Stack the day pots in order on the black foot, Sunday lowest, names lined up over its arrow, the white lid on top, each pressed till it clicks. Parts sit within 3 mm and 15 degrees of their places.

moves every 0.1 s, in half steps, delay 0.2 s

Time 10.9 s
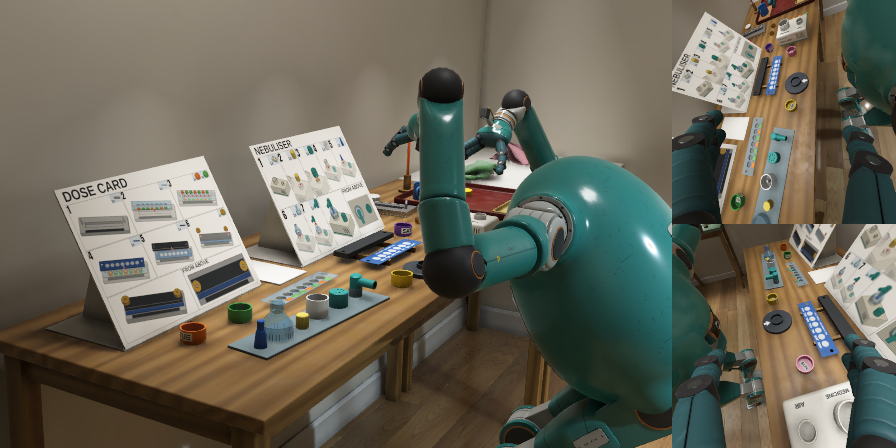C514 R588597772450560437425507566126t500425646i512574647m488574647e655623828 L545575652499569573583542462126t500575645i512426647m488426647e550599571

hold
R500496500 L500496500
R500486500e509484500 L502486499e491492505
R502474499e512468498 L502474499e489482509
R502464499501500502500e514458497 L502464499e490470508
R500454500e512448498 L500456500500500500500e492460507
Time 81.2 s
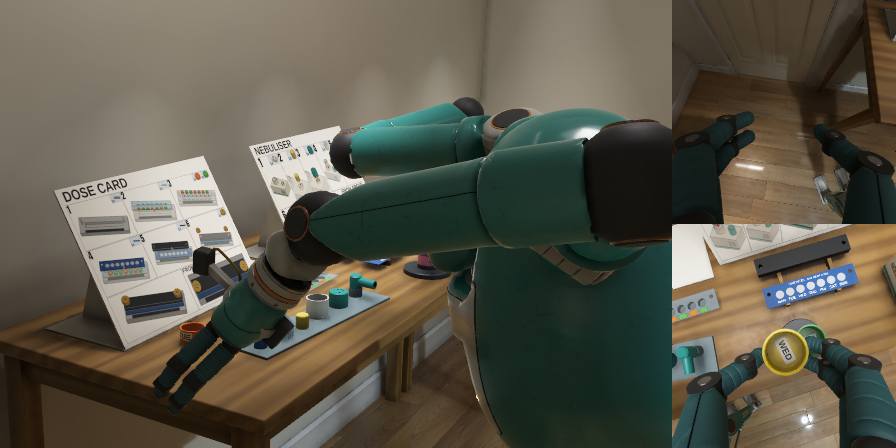C514 R552609713470591528567499574037t500473645i512529646m488526646e512569650 L469599465443579524539500592065t500542646i512460647m488460647e560531410

R512498513498464499500e525464535
R511498512498464499500e527464534
R512498513500464500500e529464530
R512498513500464500500e532464530
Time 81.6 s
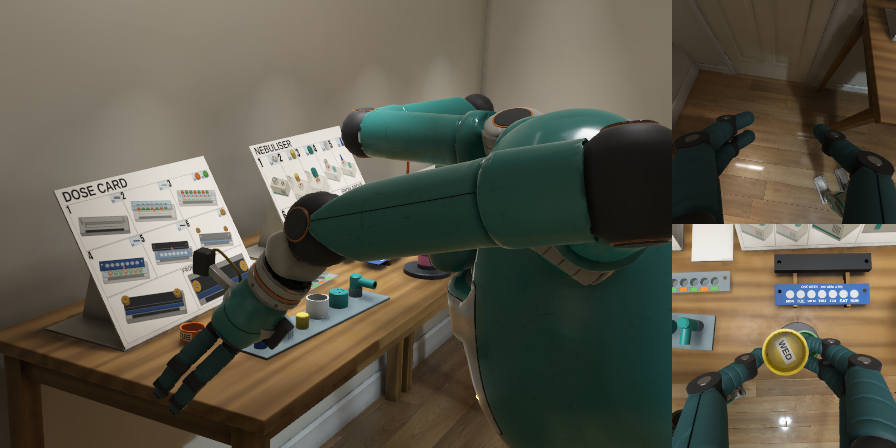C514 R554608716463591518544499590037t500473645i512529646m488526646e517560658 L469599465444579524539500592065t500542646i512460647m488460647e560531410

R514500515500464500500e533464529
R514502515500462500500e533468529
R513502516500462500500e535470527
R511502515500464500500e534472524
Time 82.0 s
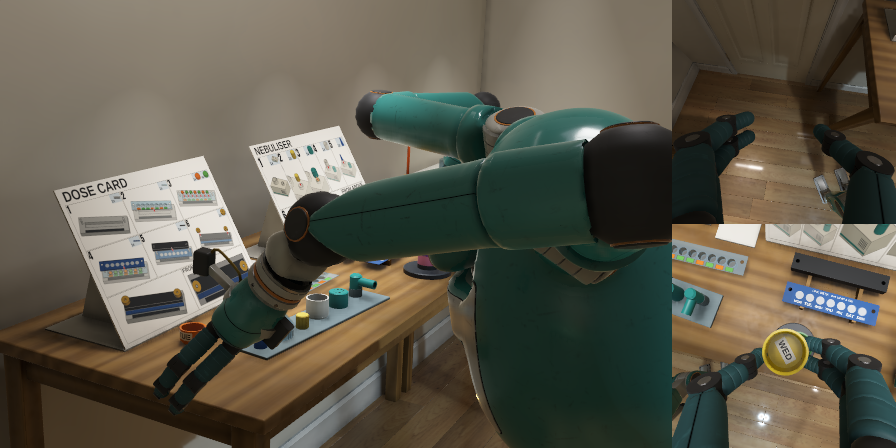C514 R557608719459591508517499598037t500473645i512529646m488526646e524553664 L469599465443579524539500592065t500542646i512460647m488460647e560531409

R514502515500464500500e536472523
R514506515498464499500e537474521
R513506516500464497500e537480521
R511506518501464498500e535488520
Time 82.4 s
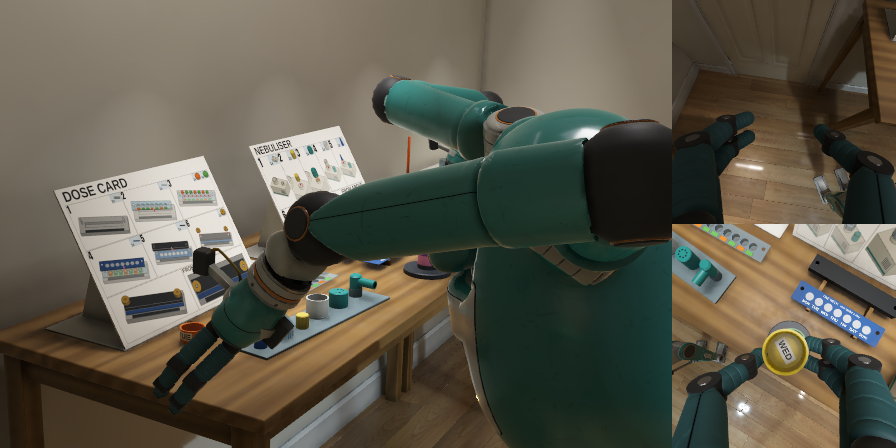C514 R560609722459591496489499599037t500473645i512529646m488526646e532546670 L469599465444579524539500592065t500542646i512460647m488460647e560531410

R513508516500464500500
R513508516500464500500
R513508516500464500500
R513508516500464500500
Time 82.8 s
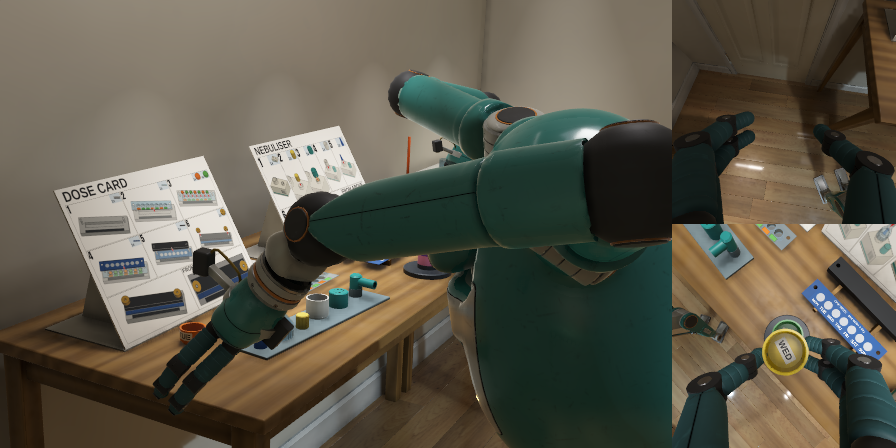C514 R562610725462591485463499593037t500473645i512529646m488526646e539544674 L469599465444579524539500592065t500542646i512460647m488460647e560531410

R511508515500468500500
R508506512500476500500
R505504507500488500500
hold
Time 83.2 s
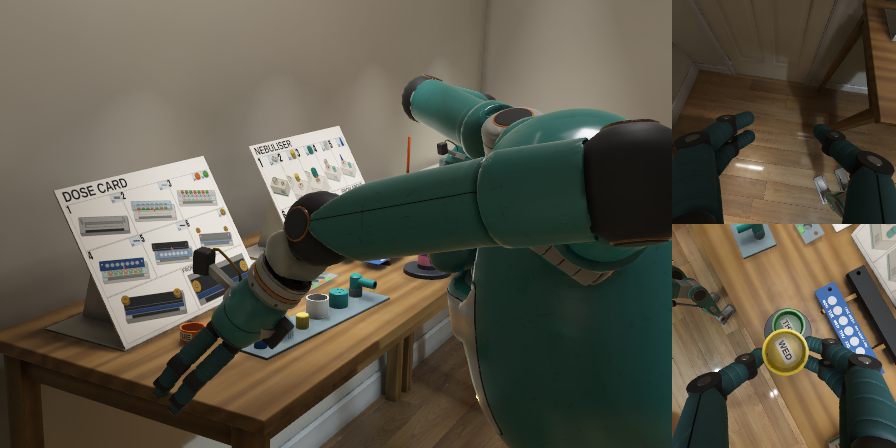C514 R565612728466591476440499580037t500473645i512529646m488526646e546546678 L469599465443579524539500592065t500542646i512460647m488460647e560531410

hold
R479502490
R460504479
R456508478
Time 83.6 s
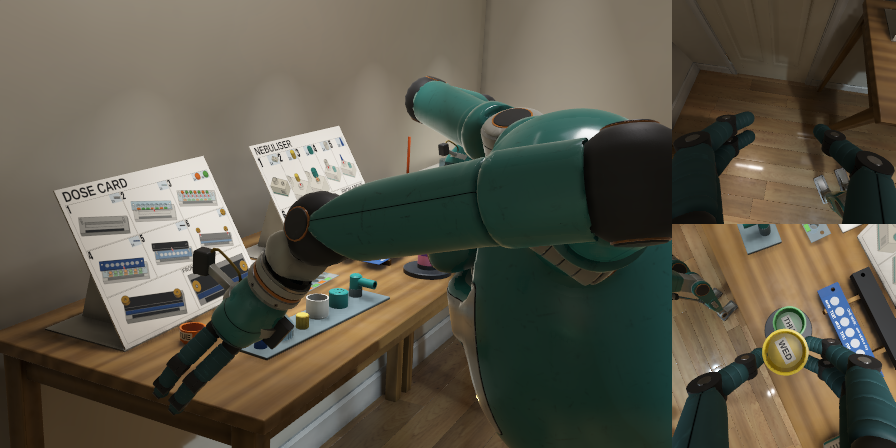C514 R565613728467591475438499579037t500473645i512529646m488526646e548547679 L469599465443579524539500592065t500542646i512460647m488460647e560531410

R468512483
R484514491500498500500
R496514499
R499516502
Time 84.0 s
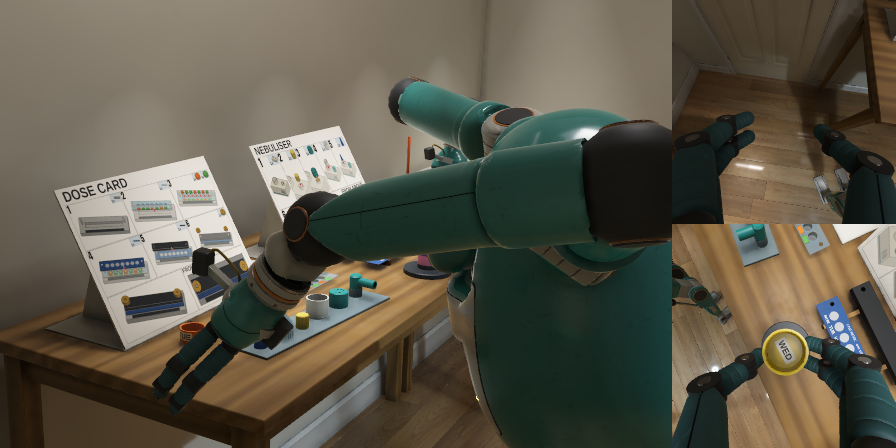C514 R557615724467591475438499578037t500473645i512529646m488526646e540547675 L469599465444579524539500592065t500542646i512460647m488460647e560531410

R500518500
R500518500
R500518500
R500524500
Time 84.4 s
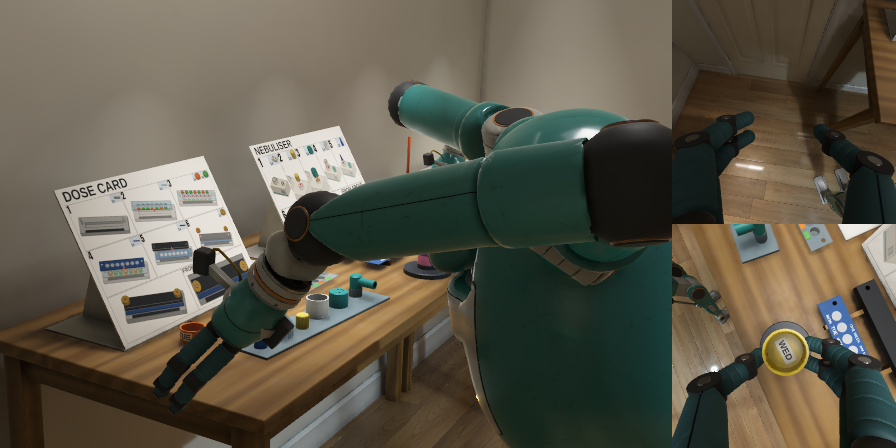C514 R557618724467591475437499578037t500473645i512529646m488526646e540549675 L469599465443579524539500592065t500542646i512460647m488460647e560531410

R499528502
R499528502
R497522500
R496508499
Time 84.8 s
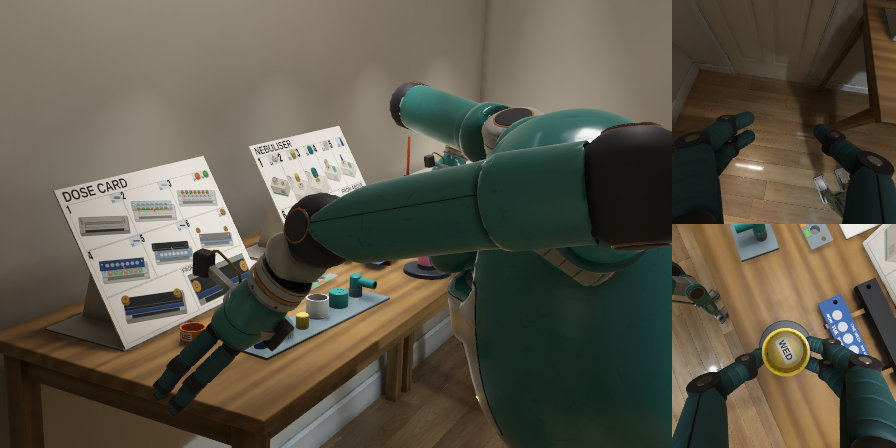C514 R557619724467591476437498578037t500474644i512529646m488526645e540549676 L469599465444579524539500592065t500542646i512460647m488460647e560531410

R496496499
R497492500
R498488499
hold
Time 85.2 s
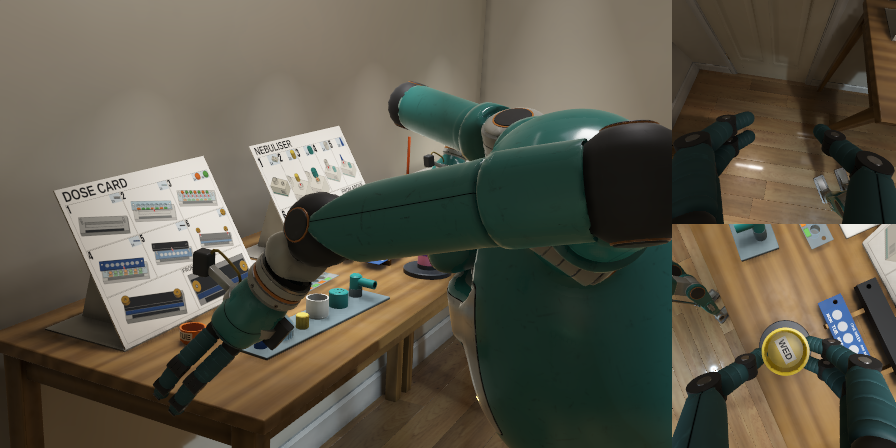C514 R557618724467591475437499578037t500473644i512529646m488526645e540549675 L469599465444579524539500592065t500542646i512460647m488460647e560531410

hold
hold
hold
hold
